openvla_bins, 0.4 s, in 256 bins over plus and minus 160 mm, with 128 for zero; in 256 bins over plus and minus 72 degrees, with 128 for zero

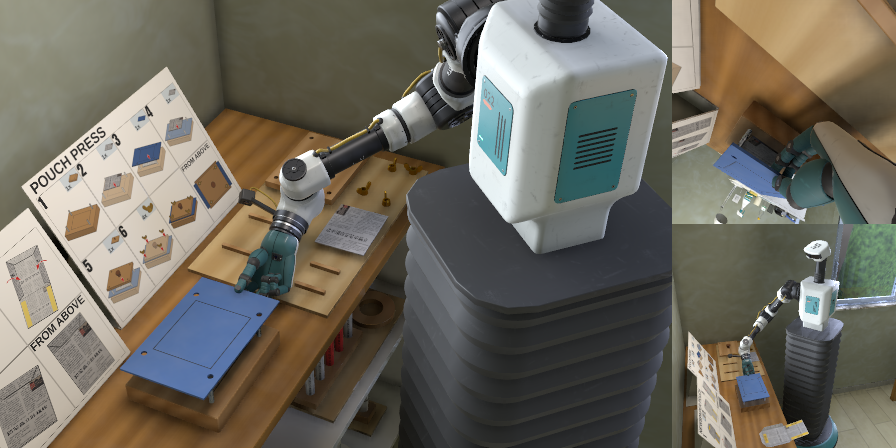R -162 115 1663, -42 39 -82, -8 88 46, 0, tips 15 39 124, 24 52 125, 4 52 125, -10 43 56, -22 42 51. Base. Camera 2001, -1 -77 -63

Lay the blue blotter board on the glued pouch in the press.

126 130 130 133 129 127 0 128 128 128 128 128 128 128 128 128 128 128 128 128 128 128 128 128 128
